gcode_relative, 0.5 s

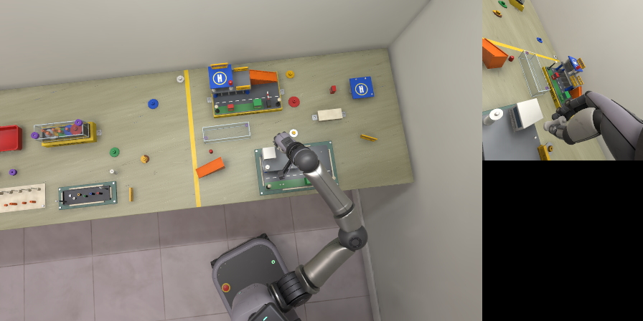R 537 -352 170, 3 -2 -100, 100 7 3, 5, tips 13 27 104, 20 45 105, 5 45 105, -8 36 47. Base. Camera 386 -119 1319, 15 -7 -99, -46 -89 0

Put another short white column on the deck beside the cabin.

G91 G1 X-1.1 Y-7.5 Z-36.2 A0.3 B-0.2 C-0.6 S0.0
